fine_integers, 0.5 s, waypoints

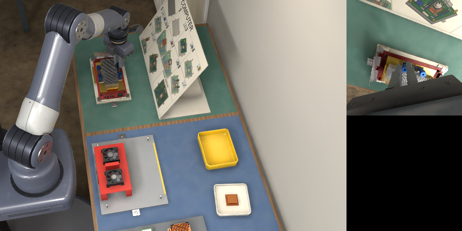R 384 424 878, 0 0 -100, 58 -82 0, 14. Base. Camera 236 -845 2269, 17 57 -80, 98 -21 6
38374,42400,87832,29943,9506,7,1359,0,0,0

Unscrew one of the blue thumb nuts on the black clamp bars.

37882,42659,87859,20829,23503,-18,1073,-2,-3,-1
